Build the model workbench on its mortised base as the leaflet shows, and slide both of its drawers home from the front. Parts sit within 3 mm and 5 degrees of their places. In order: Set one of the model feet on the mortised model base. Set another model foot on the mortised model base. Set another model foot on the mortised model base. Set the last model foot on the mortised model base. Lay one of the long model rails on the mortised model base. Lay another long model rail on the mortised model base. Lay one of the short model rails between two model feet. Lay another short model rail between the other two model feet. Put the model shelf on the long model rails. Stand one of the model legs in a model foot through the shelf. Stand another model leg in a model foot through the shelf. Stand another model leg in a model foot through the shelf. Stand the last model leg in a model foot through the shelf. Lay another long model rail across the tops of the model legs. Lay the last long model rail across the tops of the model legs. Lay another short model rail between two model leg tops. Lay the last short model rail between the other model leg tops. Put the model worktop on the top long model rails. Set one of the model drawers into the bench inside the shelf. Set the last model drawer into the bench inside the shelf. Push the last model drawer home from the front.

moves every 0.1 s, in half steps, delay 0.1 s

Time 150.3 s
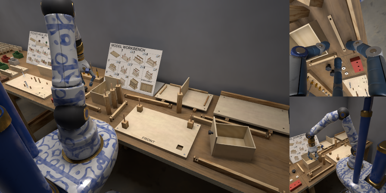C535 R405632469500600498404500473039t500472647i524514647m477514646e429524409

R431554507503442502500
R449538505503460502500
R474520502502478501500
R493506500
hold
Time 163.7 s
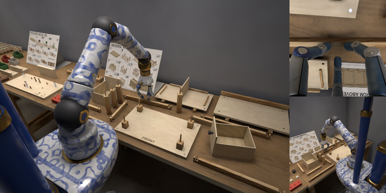C535 R493660482500600500444500583031t500476646i520512647m479512646e458546430

hold
R482490491
R464482481
R463492480
R476510486
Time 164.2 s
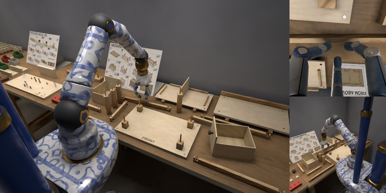C535 R488658479500600500444500583031t500476646i520512647m479512646e455542428

R489514495
hold
hold
hold
R498518496
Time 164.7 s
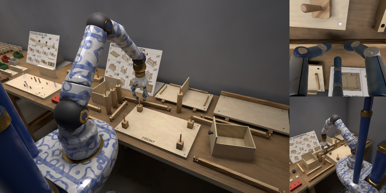C535 R487660478500600500444500583031t500476646i520512647m479512646e455542428

R497536491
R499542494e503520517
R502534501e503522517
R501520503e503514509
Re502504504
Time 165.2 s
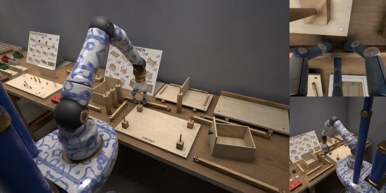C535 R486668478500600500444500583031t500476646i520512647m479512646e456546431

hold
hold
Rm508496501
Rm508495500
Rm509495499
Rm511494497
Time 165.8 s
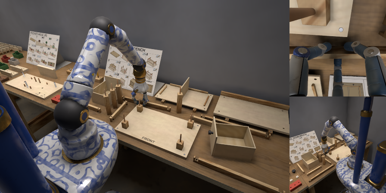C535 R486668478500600500444500583027t500476646i520512647m485509647e456546431

Rm511494496
Rm511494496
Ri499501500m511494495
hold
hold
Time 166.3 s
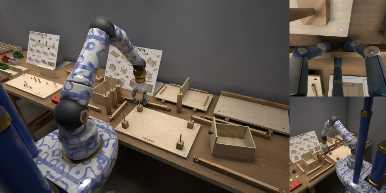C535 R486668478500600500444500583025t500475647i522510647m490506647e456546431

R500472500
R500444500t500502499i497502499m509494495
R500424500
R500418500
R502412501
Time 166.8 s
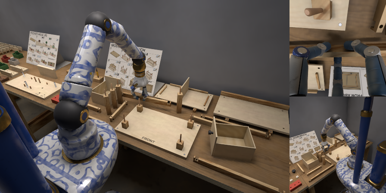C535 R486654478500600500444500583024t500475646i522510646m490506647e453539425

R500412500
R500412500
R502412497
R514418478
R531430456499502502500
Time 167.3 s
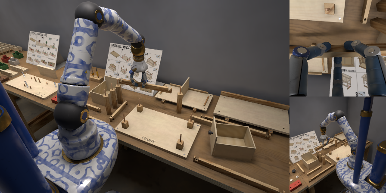C535 R487631476500600500444500583024t500475646i522510646m490506647e450530415

R551458430497506501500
R563488412497506501500
R567518405496506502500e518494476
R569536406496506502500
R563544412496506499500
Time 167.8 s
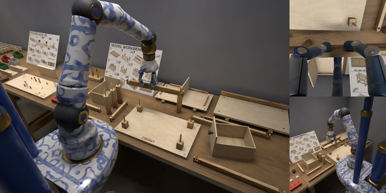C535 R503630455499600499448500585024t500475646i522510646m490506647e454526406

R557544420497506498500
R539542444498504499500
R520536470498502499500
R507520490
R501506498
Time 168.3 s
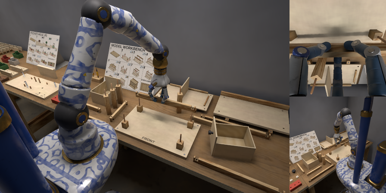C535 R512639442499600497450502587024t500475646i522510646m490506647e460528406

hold
hold
hold
R500498500500502500500
R500500500500504500500
R500502500501504498500
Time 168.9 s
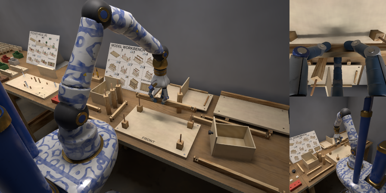C535 R512639442499600497451502587024t500475646i522510646m490506647e459528406

R500504500501504498500
R500506500
R500508500
R500506500
R500506500
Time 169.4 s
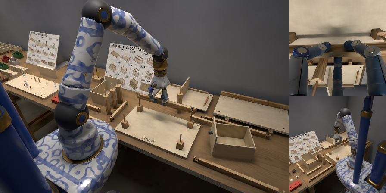C535 R512641442500600498453502588024t500475646i522510646m490506647e460528407

R500506500
R500508500
R500508500
R500508500
hold
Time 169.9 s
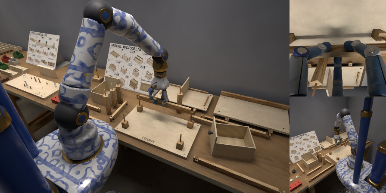C535 R512643442500600498453502588024t500475646i522510646m490506647e461529408

hold
hold
hold
R500516500
R500534500
R500542500
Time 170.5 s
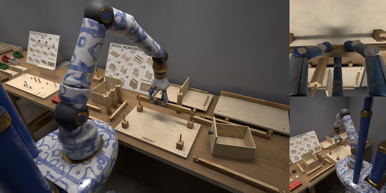C535 R512646442500600498453502588024t500475646i522510646m490506647e462531409

R500540500
R500530500
R500520500
R500510500
hold
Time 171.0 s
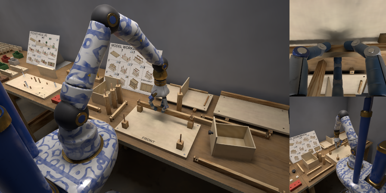C535 R512654443500600498453502588024t500475646i522510646m490506647e465534412

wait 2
Rt500501500i498501500m505497498
Rt500499500i499500500m501500500
Ri501501500m499500500
Rt500498500i502501500m499501500
Rt500498500i503502500m498501499
Rt500497500i503502500m498501499
hold
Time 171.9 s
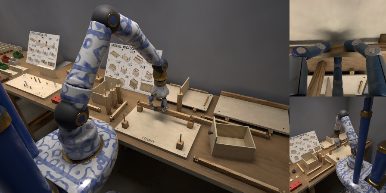C535 R512654443500600498453502588029t500473647i525511646m488507647e465534412

Ri500501500
Ri498500500m496502500
Rt500502500i497500500m491505500
Rt500503500
hold
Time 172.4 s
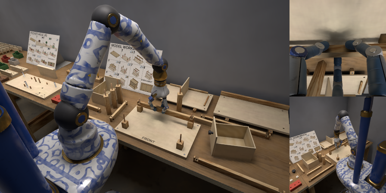C535 R512654443500600498453502588035t500473647i524512647m480511646e465534412

Rm497502500
R499486497i498501500m501499500
R498462496t500505499i493498498m507496498
R506444487t500510496i486494494m514492494
R520436470t500515494i481490491m518490491
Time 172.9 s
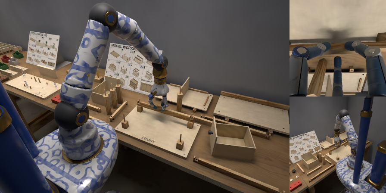C535 R512647441500600498453502588024t500479645i517510645m484509645e462531409

R541444445t500498501i503502502m495503502
R561462418502498501500
R574478398t500491504
R580484390e534502467
R580482390e536506471
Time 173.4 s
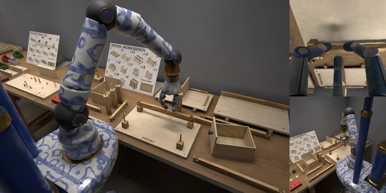C535 R528638420500600499453501588030t500477646i520512646m480511646e467527398

R578482393e539508470
R579482391500500500500i501500500e542512465
R578484393500498500500e545518465
R578484393e548522464
R579486391e550526464
